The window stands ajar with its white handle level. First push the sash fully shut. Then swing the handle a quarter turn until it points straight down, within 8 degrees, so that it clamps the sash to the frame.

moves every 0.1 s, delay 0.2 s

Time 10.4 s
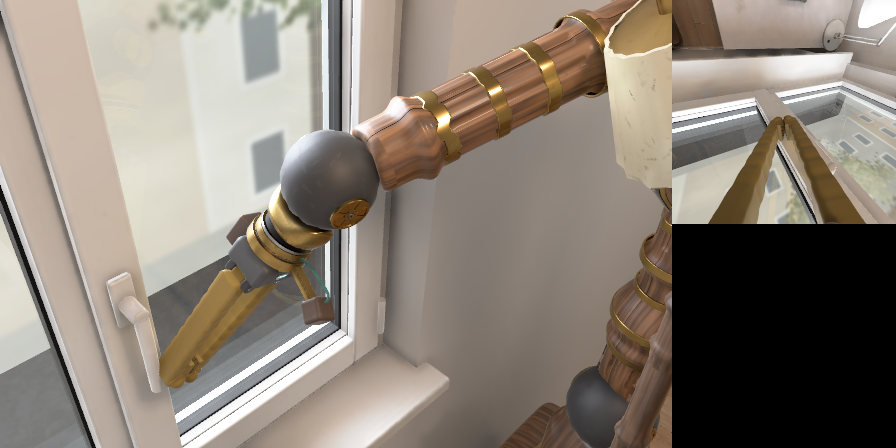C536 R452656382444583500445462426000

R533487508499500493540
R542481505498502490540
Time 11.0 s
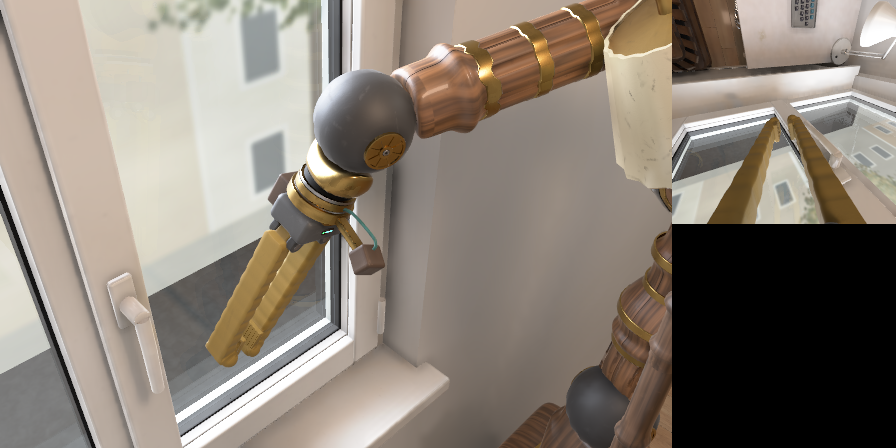C536 R472646384457590498438469428020

R520481492499500496537
R511490495
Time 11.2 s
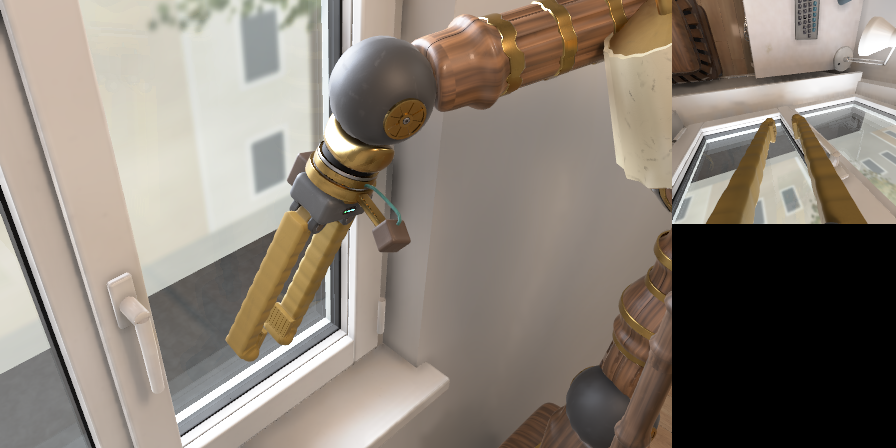C536 R480640382462593497435471429038

R504496498500500499500
hold
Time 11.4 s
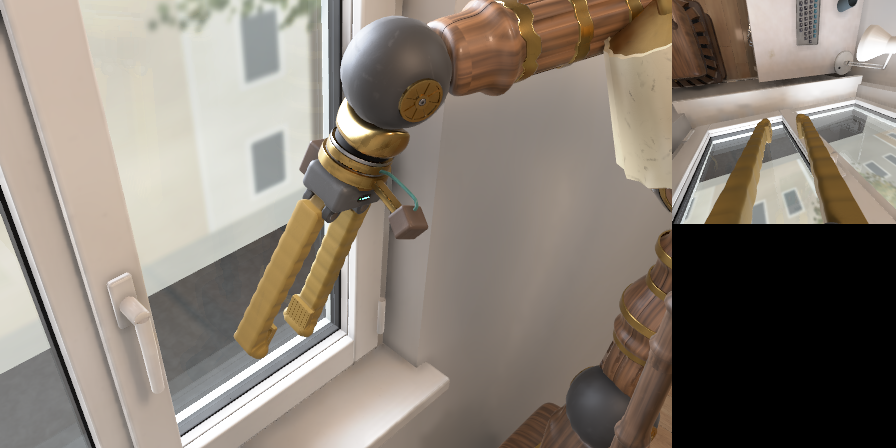C536 R483637380464593497435472429056

hold
hold
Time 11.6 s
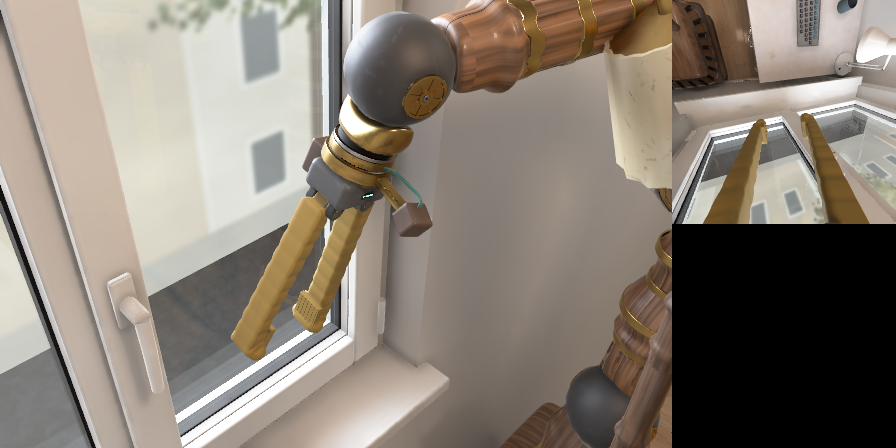C536 R484636380464593497435473429070

hold
hold
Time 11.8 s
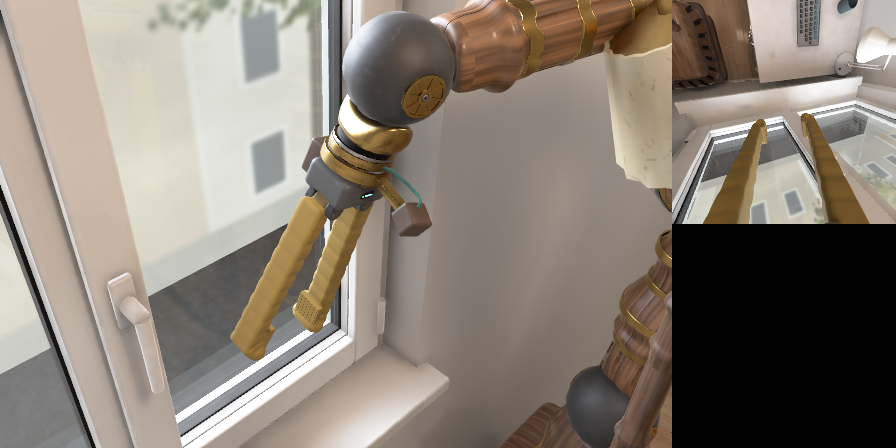C536 R484636380464593497435473429070

hold
hold
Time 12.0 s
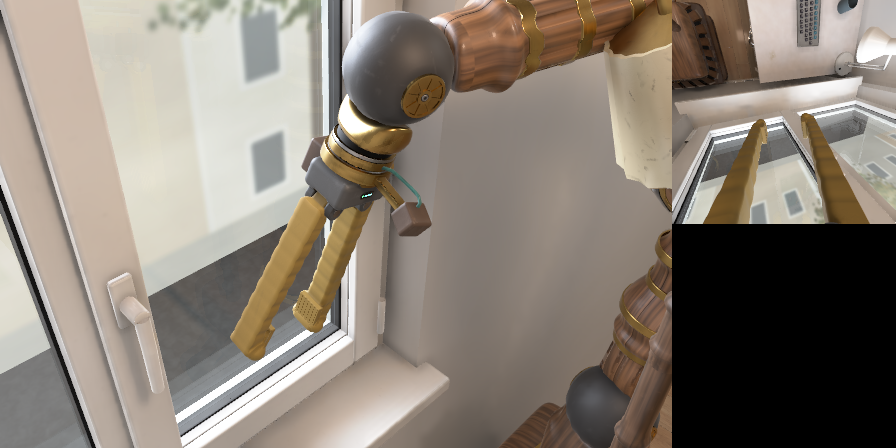C536 R484636380464593497435473429070

hold
hold
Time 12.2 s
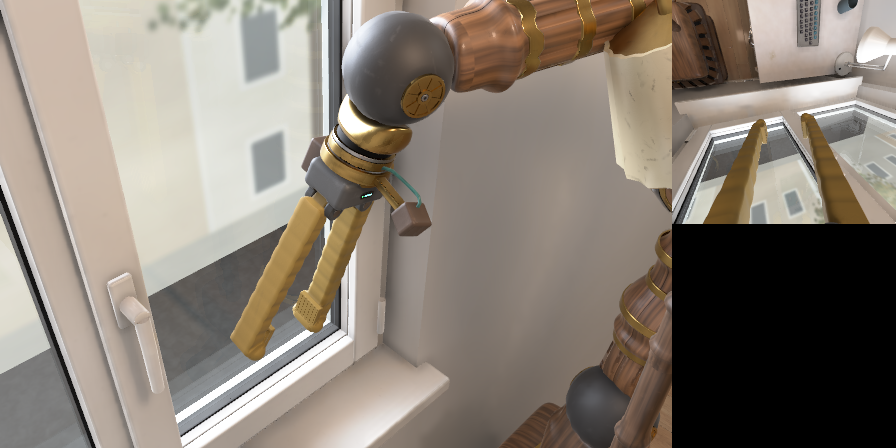C536 R484636380464593497435473429070

hold
hold
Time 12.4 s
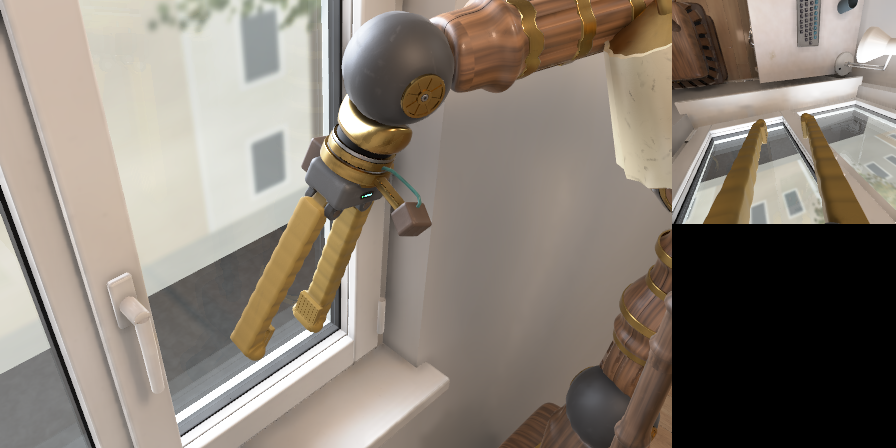C536 R484636380464593497435473429070

done
